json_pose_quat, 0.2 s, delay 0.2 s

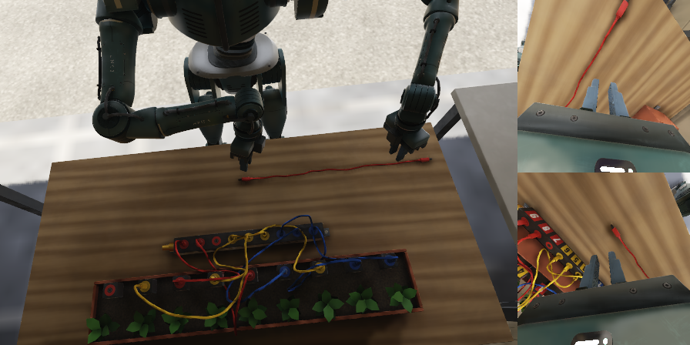R 387 19 961, 23 -12 -97, -88 41 -26, 19. L 385 452 932, 19 8 -98, 91 35 21, 19. Base. Camera 752 58 1729, -40 -1 -92, 8 100 -4
{"right": {"position": [0.387, 0.019, 0.961], "rotation": [0.064, -0.533, 0.836, -0.115], "gripper": 0.019}, "left": {"position": [0.385, 0.452, 0.932], "rotation": [0.054, 0.563, 0.820, 0.088], "gripper": 0.019}, "base": [0.000, 0.000, 0.000]}

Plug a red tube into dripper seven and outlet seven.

{"right": {"position": [0.383, 0.050, 0.931], "rotation": [-0.050, -0.610, 0.777, -0.148]}, "left": {"position": [0.378, 0.503, 0.917], "rotation": [-0.060, 0.623, 0.768, 0.134]}}
